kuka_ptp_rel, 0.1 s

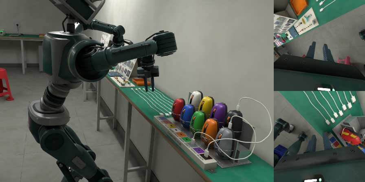R joints 115 41 -112 121 93 -76 24, 411 -147 949, 18 -3 -98, 78 -60 17, 23. L joints 128 47 -114 120 91 -103 15, 415 277 1045, 21 47 -86, -71 -53 -46, 26. Torso joints 346. Base. Camera -306 -1189 1307, 50 82 -28, 86 -50 7

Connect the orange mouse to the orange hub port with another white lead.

R: PTP_REL {A1 -0.59, A2 -2.00, A3 -0.35, A4 -2.32, A5 0.90, A6 -1.44, A7 -2.12}
R: GRIP(21.9)
L: PTP_REL {A1 -1.57, A2 -1.33, A3 -0.75, A4 -1.62, A5 -1.14, A6 0.49, A7 -2.74}
L: GRIP(20.7)
